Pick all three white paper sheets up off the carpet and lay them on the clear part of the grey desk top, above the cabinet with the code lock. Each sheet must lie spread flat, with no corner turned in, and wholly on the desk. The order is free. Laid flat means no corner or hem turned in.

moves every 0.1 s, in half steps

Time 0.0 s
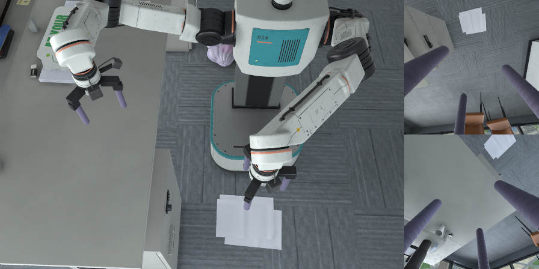C562 R422728393500600500600500496116e417713479 L534745335500600500600500496116e597699409

R502498504 L503498502
R498502499499496504500 L504512508502496507500
R496510492500488510500 L507534518510490517500
R495518486499480514500 L510550523517488520500
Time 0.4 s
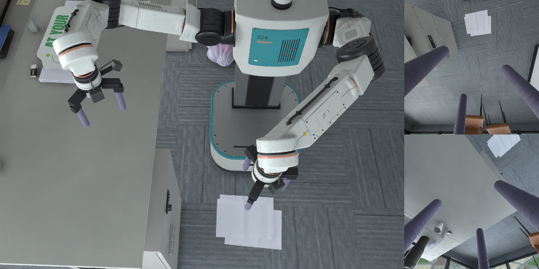C562 R421730392495600500600505503116e417713478 L535750337492600505600508501116e603698408

R492524481498472519500 L506560525524488518500
R487528478499470522500 L500568523532490511500
R488530476499470522500 L497576520534492505500
R491528476497470520500 L497584518532494501500
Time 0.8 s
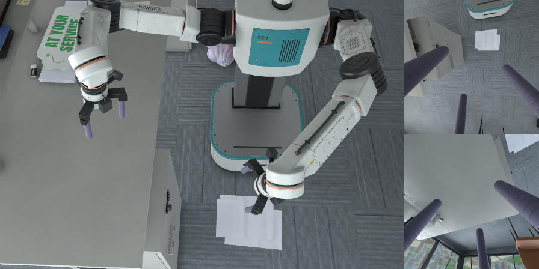C562 R418736387482598497596518523116e416716477 L535764340485596524599513510116e607706402

R494524475497470520500 L496586515530496500500e462592474
R496522472497470520500 L494588511526498502500e461600478
R497520470497470520500 L491592508522498507500
R500520470497470520500 L486594505519496512500
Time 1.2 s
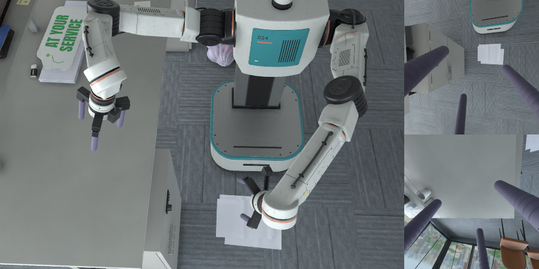C562 R417743379467594488582535546116e415719475 L532787342480587545598514516116e600726397

R503518470497470520500 L483594502514496515500
R506518469497470520500 L480594500510496520500
R507518468496470519500 L480592497506496525500
R509516464497468518500 L480594497501492528500
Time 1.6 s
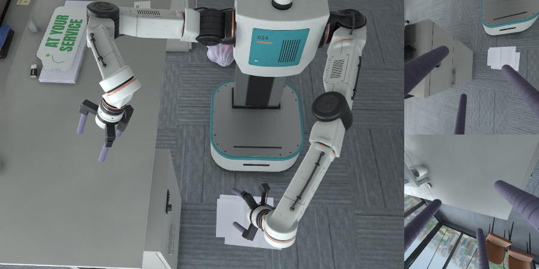C562 R417748371457587477562547562116e414721474 L527809341465579551594528521116e596744396

R512514464497468518500 L478594499498490529500
R519512464496468519500 L483592500495488526500
R519514464494468518500 L480594503494486525500
R520514463495468516500 L485592506492484524500e556548495
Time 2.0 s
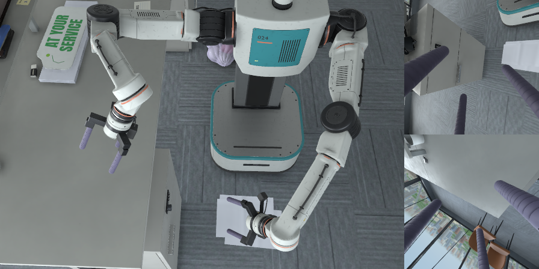C562 R421751363452580464538556574116e414724474 L522831341446571545584547528116e605754394

R523514462495468516500 L487594510490480523500
R529512462495468516500 L490592513490478520500
R533512462495468516500 L494590521494476515500
R536512462494468515500 L498588529496474512500
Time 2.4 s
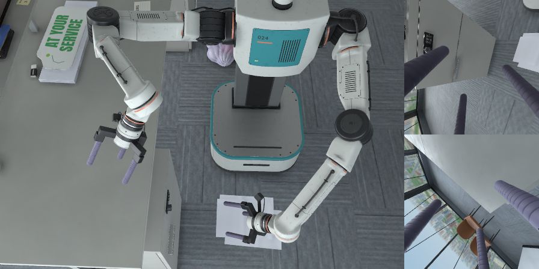C562 R427755353453573450511561578116e414725472 L520852345430565531571559539116e618764393

R536512462494468515500 L504584535497472508500
R540512463494466515500 L508580543500470503500
R543512462494466515500 L513576552506468499500
R548514463492468514500 L516570559511468496500
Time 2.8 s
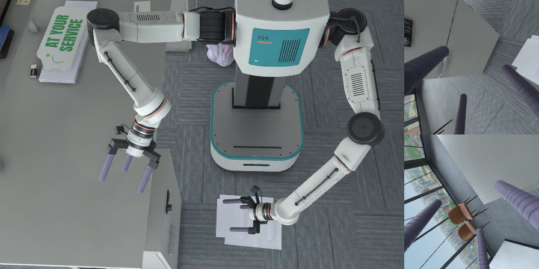C562 R436758344459565436484564575116e414727471 L522870355424563515559558555116e630770395

R550514463492466514500 L516564562512468494500e537522510
R550514463492466514500 L512558564512470491500
R554514465492466514500 L511552566514472488500
R555516463493466512500 L507542565515474486500
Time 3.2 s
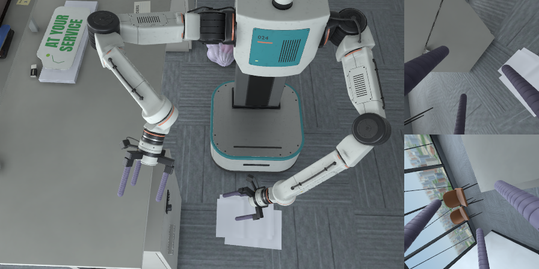C562 R447762336471557423459565564116e414728469 L524883370427568505549547573116e636772396

R555520463492466511500 L504534565516476485500
R554522461492466511500 L502524561515480484500
R552524457492466511500 L501516556512484484500
R547528450492466511500 L501508538510488487500
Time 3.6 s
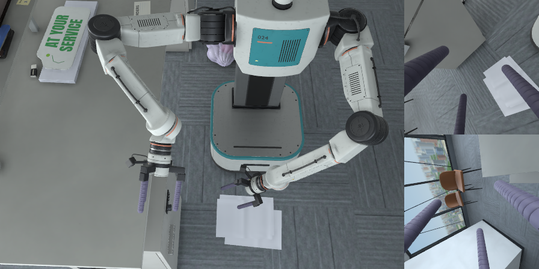C562 R459768326487551415439564547116e415728464 L524889382435576502542534584116e629766394

R537532443492466514500
R525534436492466514500
R518534436494466515500
R518530446495466516500
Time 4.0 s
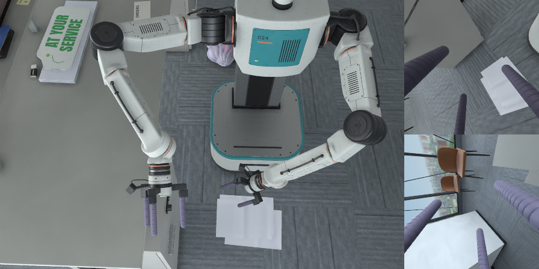C562 R465777312505546412422557526116e418727456 L524889383436577502541532585116e627764393

R524524461498468516500
R531520478500468517500
R539516492501468518500
R545512503502468517500
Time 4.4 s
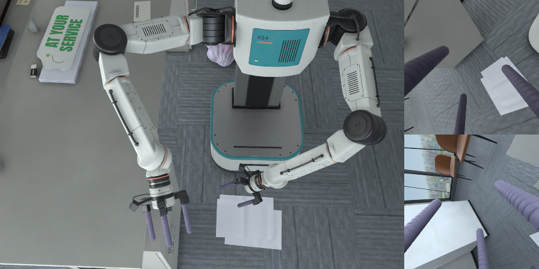C562 R472782307520549415411546505116e422723449 L524889383436577502541532585116e627764393

R551508515502468517500
R552502527501470518500
R554498535502472517500
R553498542502476517500e565396483
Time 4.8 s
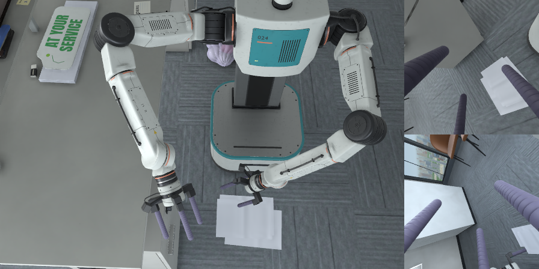C562 R482783312531553421407535487116e429708446 L524889383436577502541532585116e627764393

R551494548502478517500e574396488
R553498559504476515500e576406492
R557500567505474514500e584410495
R562502574505470514500e591414495
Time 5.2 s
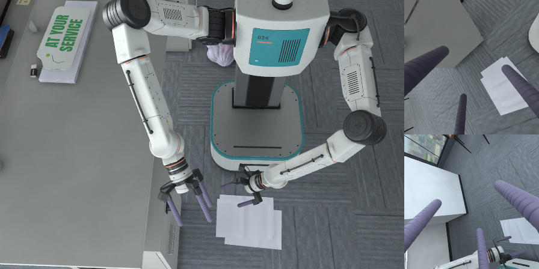C562 R495782326540559430408523467116e444688446 L524889383436577503541532585116e627764393

R560506577506466512500
R553508577508466509500
R542504574511464506500
R535496574513464502500
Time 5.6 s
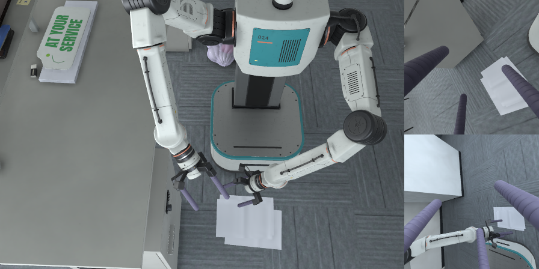C562 R505783342553565446419521446116e459675448 L524889383436577502541532585116e627764393

R526480572513464500500
R517466570513462500500
R510450567511462498500
R508436563510462500500
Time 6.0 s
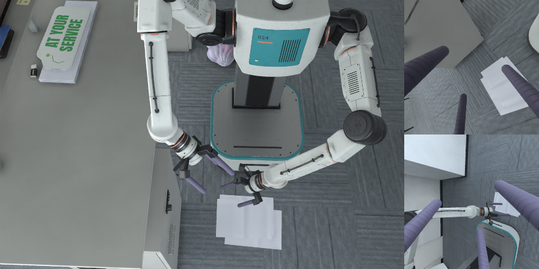C562 R508774357565568467436526427116e467668453 L524889383436577502541532585116e627764393

R509426559509462502500
R509422554508464503500e522482524
R505450536505478504500
hold
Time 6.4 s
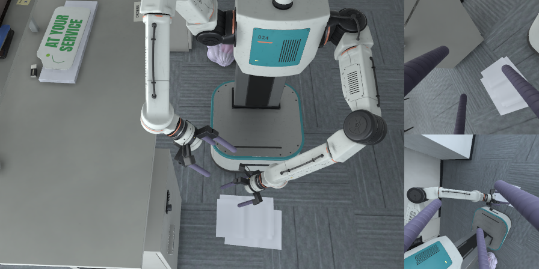C562 R508762367569571483451528417116e472663460 L524889383436577502541532585116e627764393

R504498501
R503500500501498498500
hold
hold
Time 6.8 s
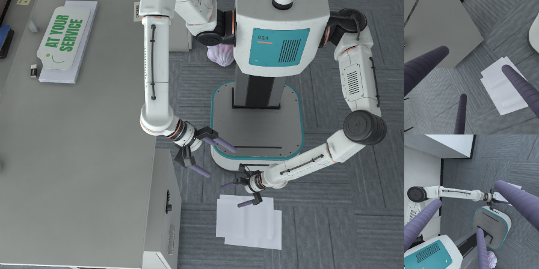C562 R509762367569570484452529417116e471663460 L524889383436577502541532585116e627764393

hold
R503496502
R506494502 L503496502
hold
hold
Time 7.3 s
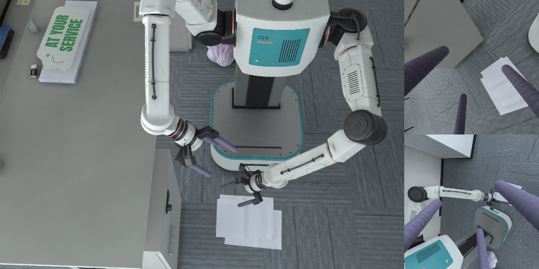C562 R509761367569570484452529417116e471663460 L525888383436577502541532585116e627763393

hold
hold
R503502502 L500502503
R503512502e502516494 L500512503e497516500
R502522501e501528496 L500522500e498526499
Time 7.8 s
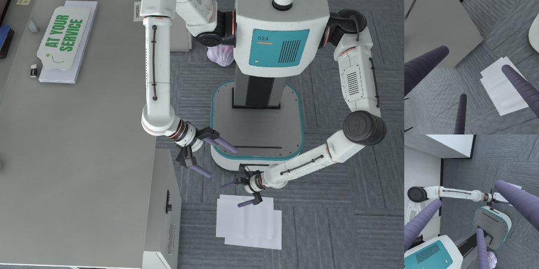C562 R509763367569570484452528417116e471664460 L525890384436577502541532585116e627765393

R502528501e501534496 L500528500e500532500
R502534501e499538494 L500534500e500538500
R502542504e499544492 L502542501e499546502
R502550504e497546490 L502550501e499554502
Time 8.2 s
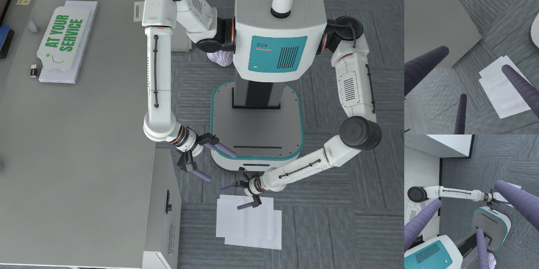C562 R509773367569570484452529417116e471673460 L525900383436577502541532585116e627773393

R502546501e497544490 L500546500e499552502
R502540501e499542492 L502540501e499544502
R502532501e501540496 L502534501e500538500
R502534501e501542496 L500534503e500540500
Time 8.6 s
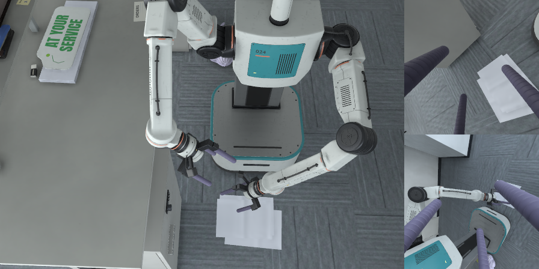C562 R509781367569570484452529417116e471682459 L525909383436577502541532585116e627783394

R502538501e501542496 L502538501e500542500
R500540503e500542493 L502540501e499544502
R502538504e499540494 L500538500e499542502
R503534502e501540496 L500534500e497538500
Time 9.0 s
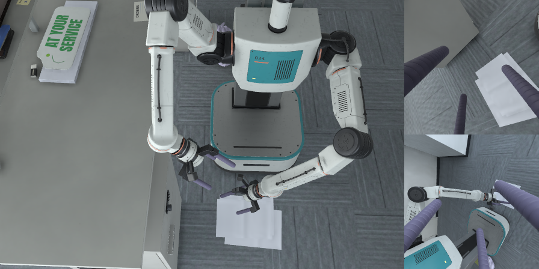C562 R509790367569570484452529417116e471691459 L525918383436577502541532585116e627792394

R502534501e501542496 L500534503e498538499
R502538501e501542496 L502538501e500542500
R502540501e499544494 L500540500e499546502
R502538501e499542494 L500538500e500542500
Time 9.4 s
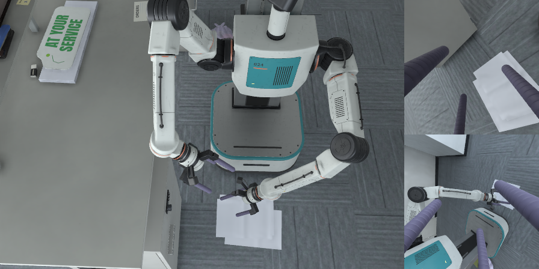C562 R509800367569570484452529417116e471700459 L524928383436577502541532585116e627801394

R502536501e499542494 L502538501e500542500
R502538501e499542494 L502538501e500542500
R502540501e500542493 L500538500e499544502
R502536501e501540496 L500536500e500540500
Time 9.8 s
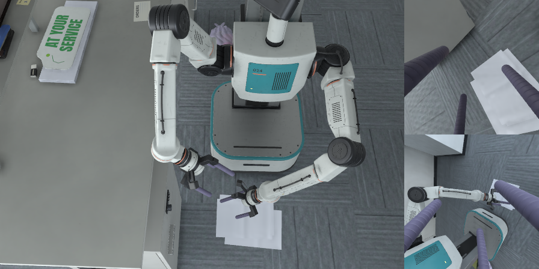C562 R509810367569570484452529417116e471709459 L524937383436577502541532585116e627811394

R500536503e501540496 L502536501e500540500
R500534503e501540496 L502536501e500540500
R502536501e501540496 L500536500e497540500
R502536501e501542496 L500536500e498540499
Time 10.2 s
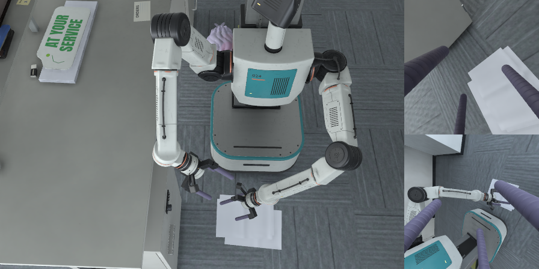C562 R509818367569570484452529417116e471718459 L525945383436577502541532585116e627819394

R503538502e499544494 L500538500e500544500
R502538501e499542494 L500538500e500542500
R502534501e501540496 L502534501e498538499
R502524501e503538500 L500526503e500530497
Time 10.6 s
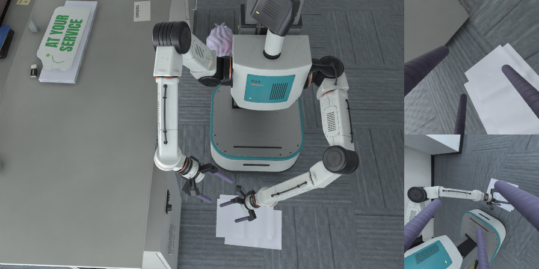C562 R509826367569570484452529417116e471727459 L525954384436577503541532585116e627828394

R502514501e502528501 L500516500e501520498
R502506501 Le500510500
L500500500
hold
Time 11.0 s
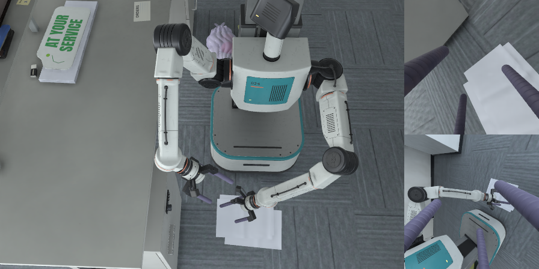C562 R509828367569570484452529417116e471730460 L525955384436577502541532585116e627830393

hold
hold
L500502500
L494526501
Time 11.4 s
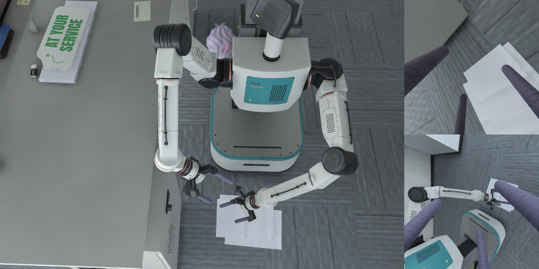C562 R509828367569570484452529417116e471730460 L524956383436577502541532585116e627830393

L489554502
L486566505500502500500
L489566502
L490564500
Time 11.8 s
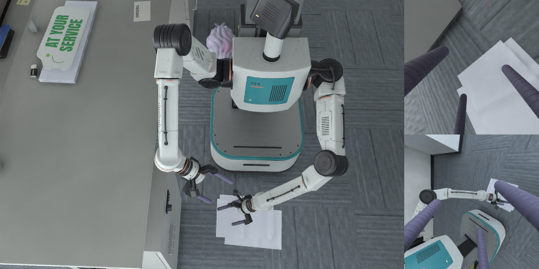C562 R509828367569570484452529417116e471730460 L522969384436577503542532585116e622843397

L492564501
L493558502
L496552502
L498544499
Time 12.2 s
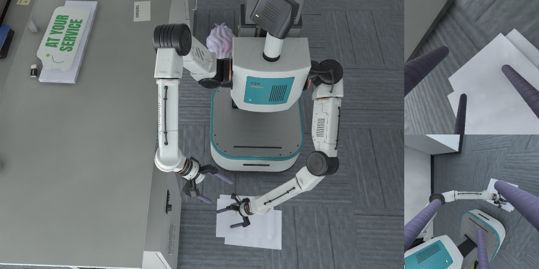C562 R509828367569570484452529417116e471730460 L520984384436577503542532585116e618856403

L498534499497500500500
L500522500
L502514501500500500500
L502510501
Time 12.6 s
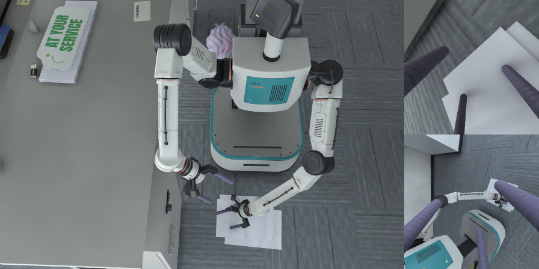C562 R509828367569570484452529417116e471730460 L520989384436577503543532585116e616862406

L500508500
L500506500
R506500502 L500508503
R529502504498506489500 L500510510
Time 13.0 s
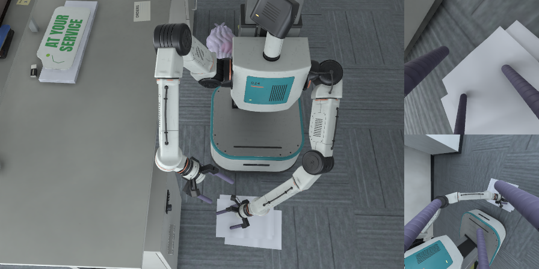C562 R510828367569570484452528417116e471730460 L520990384436577503543532585116e616863407

R558506506497514478500 L501512518
R571508508495518474500 L505512534
R577510507494518471500 L510514547
R582514507496520472500 L519514554
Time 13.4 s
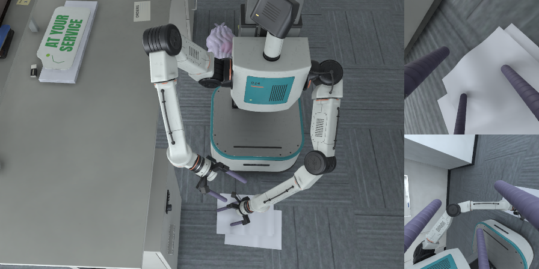C562 R527831368580553472448537423116e462733461 L521990389436577503542532585114e618863407

R585518503496520475500e446540482 L531514558
R589522504498520479500e448548469 L548514556
R589528504503518482500e449558455 L564514548
R587538500512516491500e475550439 L579514534
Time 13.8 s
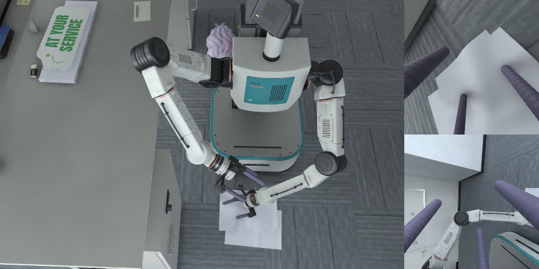C562 R546836369582542461444546431116e451743455 L531990399435576503542532585114e629863407

R584550495516516502500e511534428 L589514521
R579564494516510512500e545516423 L592514511
R571576495516504519500e576502422 L592514507500498497500
R561582495509500522500e591500425 L589514504
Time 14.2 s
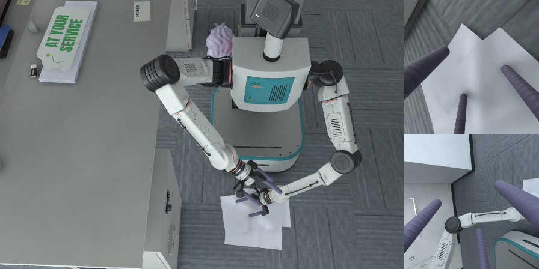C562 R563852367575554462435547441116e460748439 L548990400435576502541533585114e646863409

R550586497499496522500e591506428 L585514503
R540592500489488522500e591516431 L583514502
R534592501482484521500e592522437 L583514502
R528594506477482518500e599528441 L579514501
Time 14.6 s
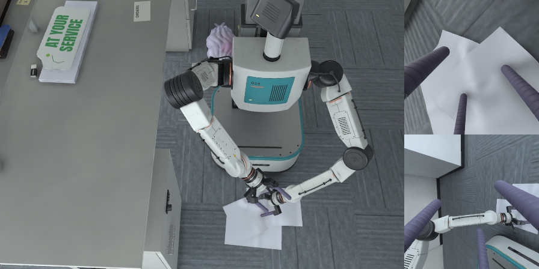C562 R571870367569562463434533433116e480750424 L562990400435576503541533585114e658861413

R522594511475480514500e605534446 L576514502
R517594518474480511500 L573514502
R514592521473480510500 L570514503
R512592524471480506500e549580444 L566514502e537504528
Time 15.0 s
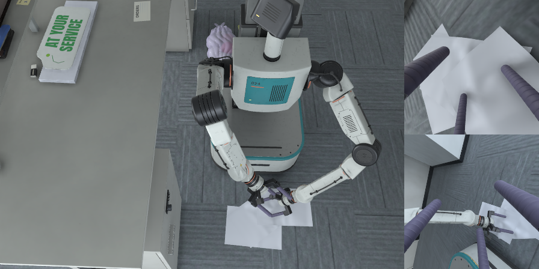C562 R575891370569561462444513418116e501760412 L575990400435576503541533585114e668859418

R510592527470480503500 L563514502e534504528
R507592530472480501500 L563514502e529498522
R508588533470480500500 L559514501
R506588535471482498500 L556514502
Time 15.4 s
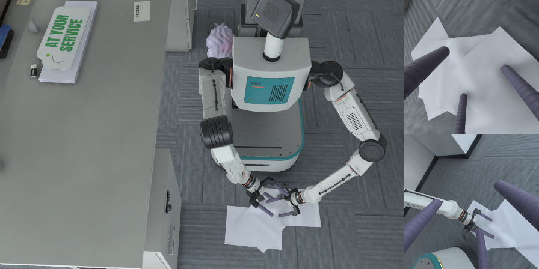C562 R577915378576552460460489409116e507783401 L587990400435576502541533585114e675859422

R504586535471484498500 L556514502
R504586535471482496500e506620479 L553514502
R504586535472482494500e507622488 L552514501
R505584534475480494500e502616497 L550514503
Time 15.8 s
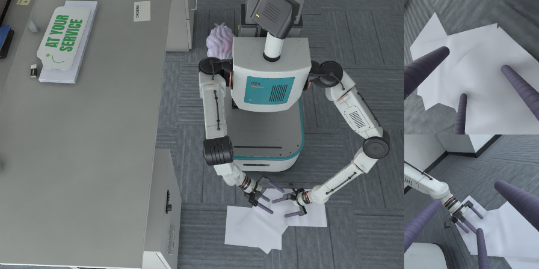C562 R579934386583540462472470409116e508810396 L595990399434575502541533585114e679858426

R505582534478480493500e504612505 L549514501499498494497
R503580532479478492500e503608512 L536514502
R503576532482478491500e506604519 L525516504501500496490
R503572530484478491500 L518514503500502497497
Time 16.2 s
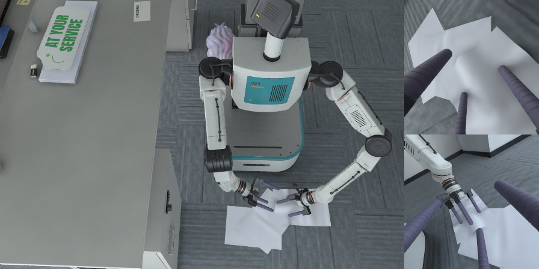C562 R580952393591529471485457411116e509834399 L600990399435576502541533585103e682857428

R504570528487476490500 L512514504500500497497
R501564526490474490500 L513514502
R502560524493476490500e510582537 L513514502501500496494
R502556521496476489500 L513514502
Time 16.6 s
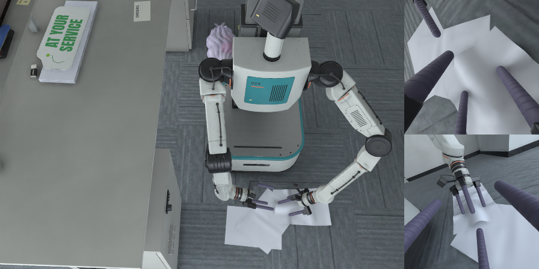C562 R581967399597519488499451413116e510854406 L601990399435576502541533585095e682857428

R502548521497476490500 L509514504500500497500
R499530512498486496500
R499510504500496500500
L509514504
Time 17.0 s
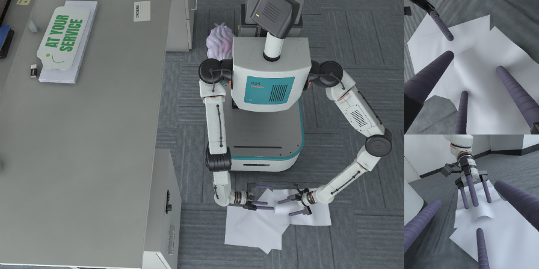C562 R580972401599516497505451413116e510865412 L601990399435576502541533585095e682857428

hold
hold
hold
R498498499
R497500498
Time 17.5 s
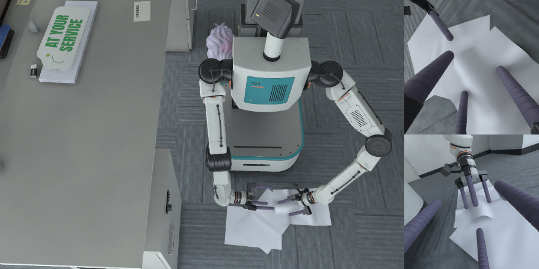C562 R580972401599516497505451413116e510865412 L601990399435576502541533585095e682857428

hold
hold
hold
R511504496 L510514503500500497497
R522510491
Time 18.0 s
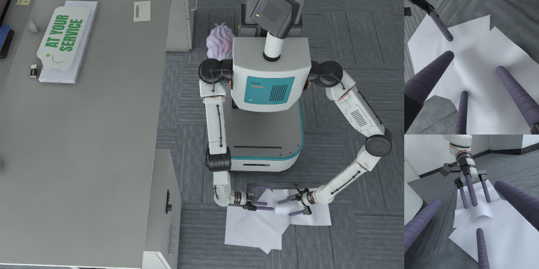C562 R581973400599516497505451413116e510865413 L601990399435576502541533585095e682857428

R527512490
R527512490 L512516504500500497496
R526510489 L509514504
R526510492
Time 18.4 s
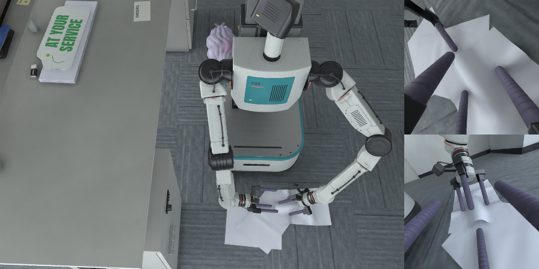C562 R587975398599516497505451413116e513869416 L601991399435576502540533585091e682858428

R534508495
R543504499e528510513
R547500500e532506511
R547500500e527506510
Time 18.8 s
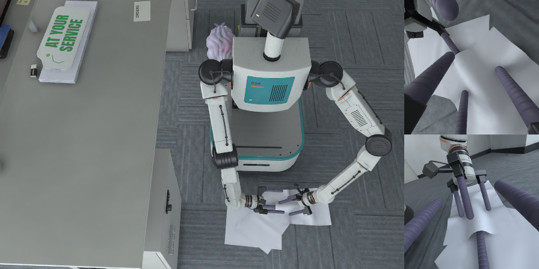C562 R595977397599516497505451413116e518872419 L601991399435576502540533585091e682858428

R540500503e523506510 L507510500
R530498503 L506504499
R517498500500500503500 L506484499
R507498500499500504465 L508456499500500497516
